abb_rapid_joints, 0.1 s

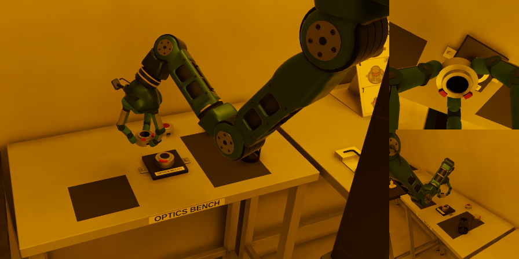R joints -10 27 97 38 -104 126, 511 145 954, 2 0 -100, -17 -99 0, 43, tips 0 -25 152, 27 16 152, -28 16 152. Torso joints 721. Camera -366 560 1601, 70 -46 -54, -53 -85 4
MoveAbsJ [-10.3,26.8,97.3,38.4,-103.6,125.9], vmax, fine, tool0;
g_MoveTo 42.9;
Set_thumb [0.0,-25.4,152.0];
Set_index [27.4,15.8,151.9];
Set_middle [-27.9,16.1,152.0];
Set_torso [720.9];

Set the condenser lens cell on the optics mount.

MoveAbsJ [-9.0,21.9,105.3,29.5,-97.2,142.3], vmax, fine, tool0;
g_MoveTo 28.3;
Set_thumb [0.0,-9.2,144.5];
Set_index [7.4,4.4,142.6];
Set_middle [-6.9,4.7,142.7];
